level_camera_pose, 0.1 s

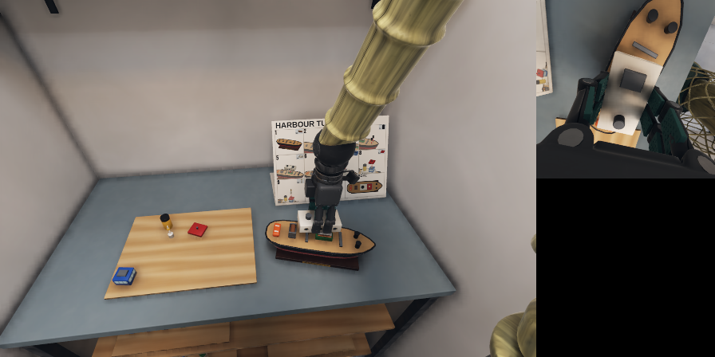R 140 514 437, 1 100 -1, 1 -1 -100, 55. Camera 660, 0 65 76, 100 0 0
R535628359501600499501499400055

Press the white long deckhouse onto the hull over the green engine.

R539631358500600499488499401045
